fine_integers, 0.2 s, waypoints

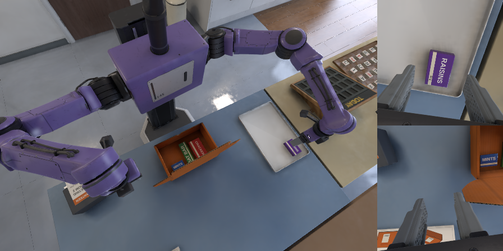R 393 -300 288, -1 -3 -100, 0 100 -3, 40. L 597 400 96, 0 0 -100, 6 100 0, 71. Base. Camera 512 -187 835, -30 23 -93, 53 85 4
39311,-30027,28812,-12,-31344,533,4023,59674,40046,9592,-1016,-31351,68,7084,0,0,0

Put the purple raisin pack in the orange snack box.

39347,-30046,28790,-12,-31337,525,4023,61355,39799,5863,-1033,-31383,32,7084,9,-2,2
